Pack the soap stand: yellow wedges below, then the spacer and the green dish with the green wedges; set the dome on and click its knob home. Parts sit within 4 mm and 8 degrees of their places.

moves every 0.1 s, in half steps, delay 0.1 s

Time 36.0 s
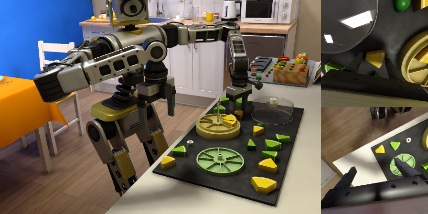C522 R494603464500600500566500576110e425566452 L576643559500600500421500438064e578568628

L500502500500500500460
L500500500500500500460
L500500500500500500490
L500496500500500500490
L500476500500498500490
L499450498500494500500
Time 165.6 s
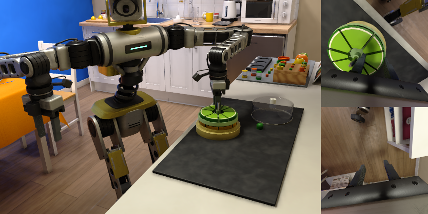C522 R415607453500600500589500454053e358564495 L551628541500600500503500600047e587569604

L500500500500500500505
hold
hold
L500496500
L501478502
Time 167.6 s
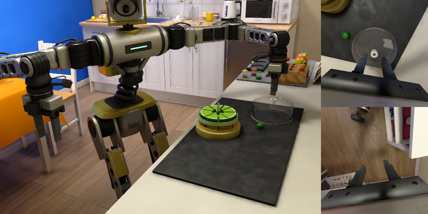C522 R415607453500600500589500454053e358564495 L611620555500600500544500590040e583566622

hold
hold
hold
L500514497
L500530497
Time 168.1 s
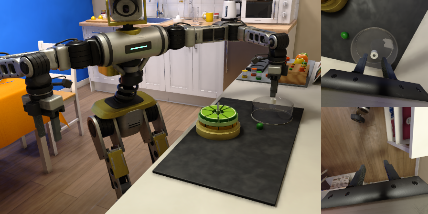C522 R415607453500600500589500454053e358564495 L611622555500600500543500590040e583567622

L502536499
L500530500
L500522500
L500514500
hold
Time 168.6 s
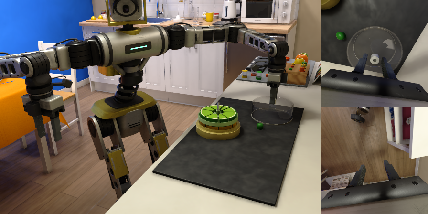C522 R415607453500600500589500454053e358564495 L611629555500600500543500590040e583568622

L500502500500500500460
hold
hold
hold
L500496500
L500476500
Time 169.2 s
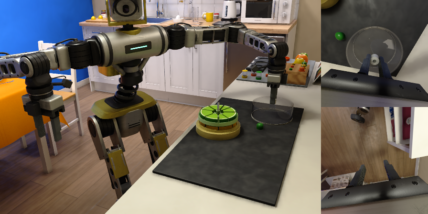C522 R416607453500600500589500454053e358564495 L611629555500600500543500590023e583568622

L499450498
Re500502500 L489418496e500478500
L477394490
L458386482
L439392474
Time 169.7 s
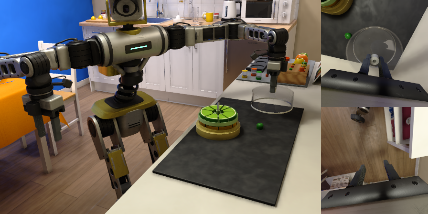C522 R416607453500600500589500454053e358565495 L608610554500600500543500590023e584563621

L420404466
L405420460
L394438455e507470454
L388452453
L384466451
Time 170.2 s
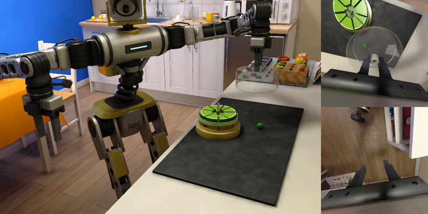C522 R416607453500600500589500454053e358565495 L584588544501600500543500590023e586557610

L382480450
L382496450
L389514452
L417538465
L451560480e500510474
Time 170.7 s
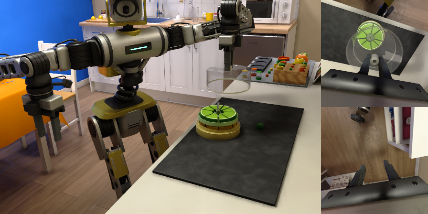C522 R415607453500600500589500454053e358565495 L554586531501600500544499590023e586553591

L478586492
L493598498
L500584500
L500554500
L500528500
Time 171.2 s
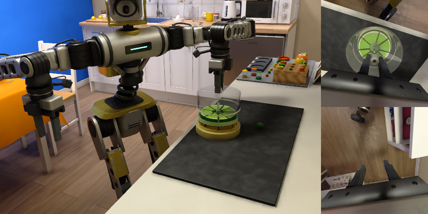C522 R416607453500600500589500454053e358565495 L550608529500600500543500590023e587561591

L500514500
hold
hold
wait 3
L500500500
L498506501
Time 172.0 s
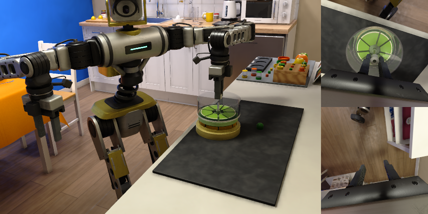C522 R415607453500600500589500454053e358565495 L550611529500600500543500590023e587562591

L498510501
L498510501
L500508500
L500508500
L500510500
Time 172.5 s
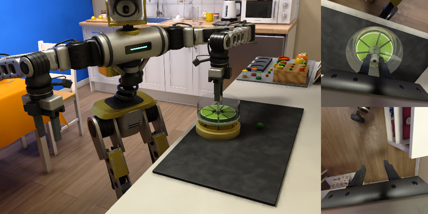C522 R415607453500600500589500454053e358565495 L550613530500600500543500590023e587563592

L500510500
L500510500
L500510500
L500508500
L500508500
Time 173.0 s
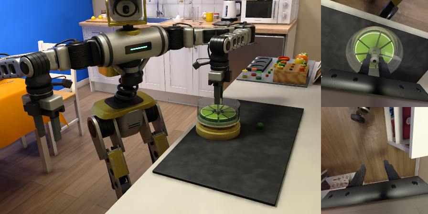C522 R416607453500600500589500454053e358565495 L550616530500600500543500590023e587564592

L500510500
L500510500
L500510500
L500510500
L500510500
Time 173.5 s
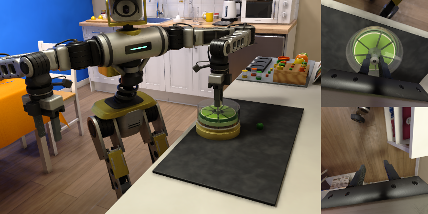C522 R415607453500600500589500454053e358565495 L550619530500600500543500590023e587566592

L500508500
L500508500
L500508500
L500508500
hold
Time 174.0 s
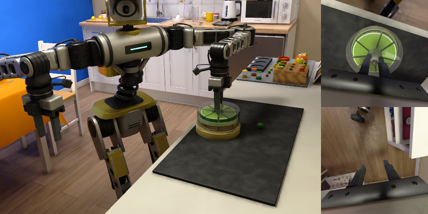C522 R416607453500600500589500454053e358565495 L550622530500600500543500590023e587567592

hold
L498502501500500500510
hold
L500498500
L502480499
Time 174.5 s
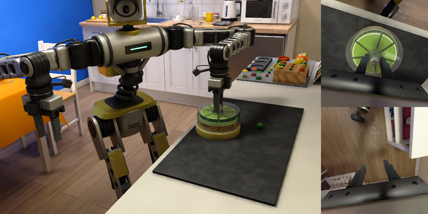C522 R415607453500600500589500454053e358565495 L550622530500600500543500590033e587567592

L510464500
L540464499
L576472500500500500505
L604488500
L617506500500500500503e499496538
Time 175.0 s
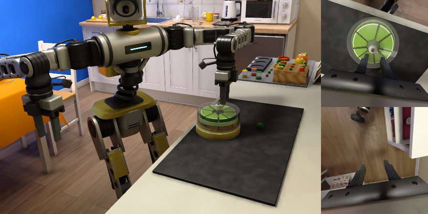C522 R415607453500600500589500454053e358565495 L561615529500600500543500590038e587565598

L620526501
L614544500
L590566501
L561580501
L530570499
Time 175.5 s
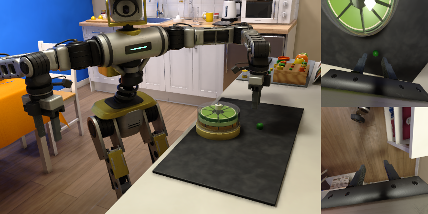C522 R416607453500600500589500454053e358565495 L589626530499600500543500590041e587568602

L510548500
L500526500
L499514498
hold
hold
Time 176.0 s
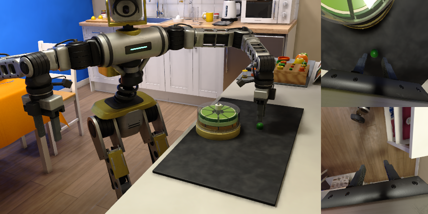C522 R415607453500600500589500454053e358565495 L592635530500600500543500590041e587571601

hold
L498516501
L497532500
L499538498
L500534500
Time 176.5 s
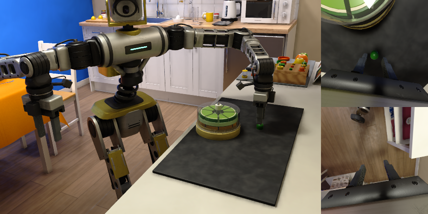C522 R415607453500600500589500454053e358565495 L592640530500600500543500590041e587573601

L500526500
L500516500
hold
L500502500500500500460
L500500500500500500460
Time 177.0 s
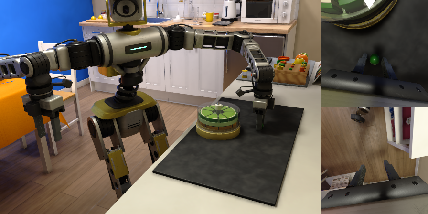C522 R415607453500600500589500454053e358565495 L592645530500600500543500590041e587574600

L500500500500500500473
hold
L499496498
L500480500
L497456500
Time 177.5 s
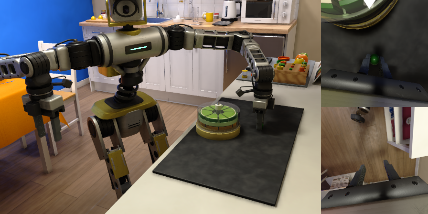C522 R416607453500600500589500454053e358565495 L592643530500600500543500590024e587573600

L492424499
L483400501e502464506
L464392500e502460503
L444396500
L423408502
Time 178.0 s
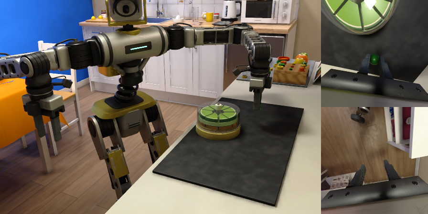C522 R415607453500600500589500454053e358565495 L584618530501600499543500590024e587565602

L406424500
L392448501
L386468500
L396492500
L416514499e497494464
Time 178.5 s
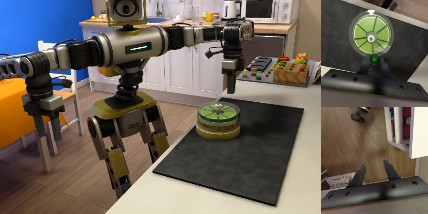C522 R415607453500600500589500454053e358565495 L557606530501600500543500590024e587561594

L449530499
L479532499
L497524500
L500512500
L500504500
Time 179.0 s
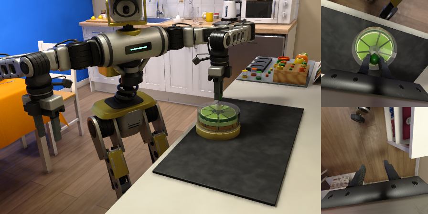C522 R416607453500600500589500454053e358565495 L550612530500600500543500590024e587562592

L500502500
hold
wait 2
L500502500
L500506500
L502510499
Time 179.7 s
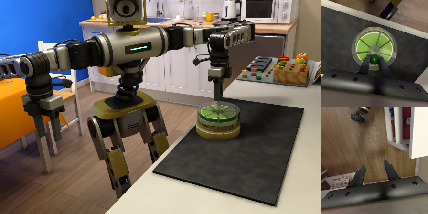C522 R415607453500600500589500454053e358565495 L550613530500600500543500590024e587562592

L502510499
L500510500
L498510501
L500510500
L500510500
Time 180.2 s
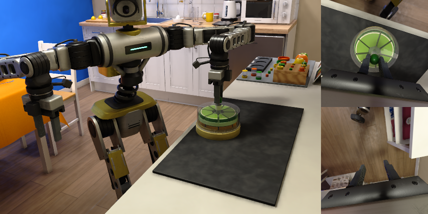C522 R415607453500600500589500454053e358565495 L550615530500600500543500590024e587563592

L500510500
L500510500
L500508500
hold
hold
L500506500
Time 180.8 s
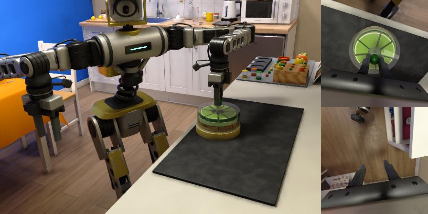C522 R415607453500600500589500454053e358565495 L550617530500600500543500590024e587564592

L500508500
L500512500
L500516500
L500518500
L500520500
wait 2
L500512500
L500506500
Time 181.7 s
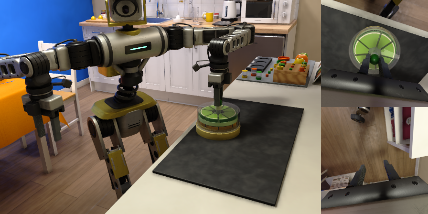C522 R415607453500600500589500454053e358565495 L550618529501600499543500590024e587565592

L500502500
L500500500
hold
hold
L500498500
L500496500
hold
hold
hold
L500500500
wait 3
L500500500500500500515
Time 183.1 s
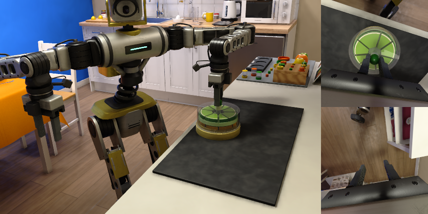C522 R416607453500600500589500454053e358565495 L550618529500600500543500590024e587565592

hold
hold
hold
L500492500
L501472502
L506452511
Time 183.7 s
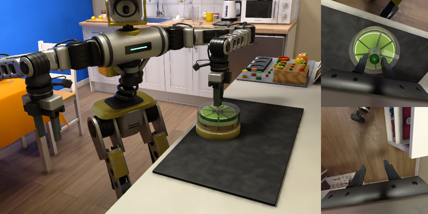C522 R416607453500600500589500454053e358565495 L550615530500600500543500590039e587564592

L517438532
L530438558500500500515
L544450582
L552466596501500502523
L554480602
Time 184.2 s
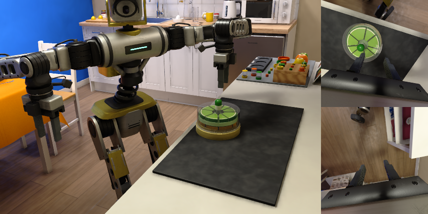C522 R415607453500600500589500454053e358565495 L559601546500600499543501590070e586561612

L554488602
L553494601502500499500
L548498592
L538500572
L525500549
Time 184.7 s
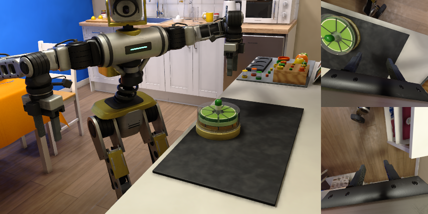C522 R415607453500600500589500454053e358565495 L572599571500600499543501590070e574564641

L513500523
hold
hold
hold
hold
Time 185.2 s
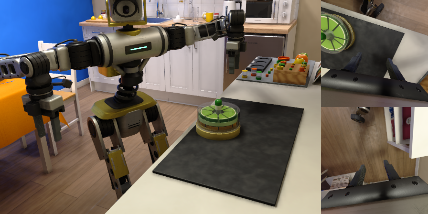C522 R415607453500600500589500454053e358565495 L574599574500600500543500590070e572565643

hold
hold
hold
hold
hold
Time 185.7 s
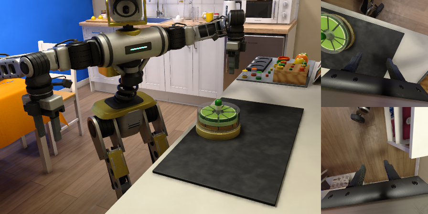C522 R415607453500600500589500454053e358565495 L574599574500600500543500590070e572565643

hold
hold
hold
hold
hold
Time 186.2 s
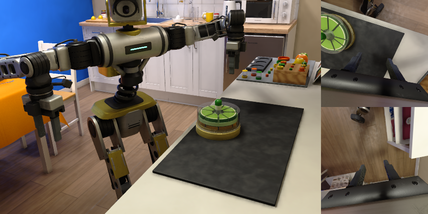C522 R415607453500600500589500454053e358565495 L574599574500600500543500590070e572565643

done
